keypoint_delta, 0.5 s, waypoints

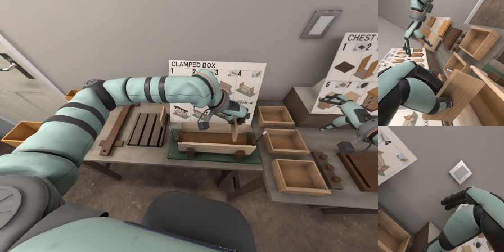R 444 333 279, 4 82 57, 6 -58 82, 81, tips 13 -10 103, 18 89 104, 3 90 105. L 150 356 267, 18 97 18, -98 18 7, 4, tips 13 -32 105, 18 -49 105, 3 -49 105. Base. Head 12 48. Camera 550, -2 81 58, 100 3 0

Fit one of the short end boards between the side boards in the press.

R500500500500500500500500500t500500500i500500500m500500500 L573518499514497499505497500t501487495i499508497m500505498 B500500500
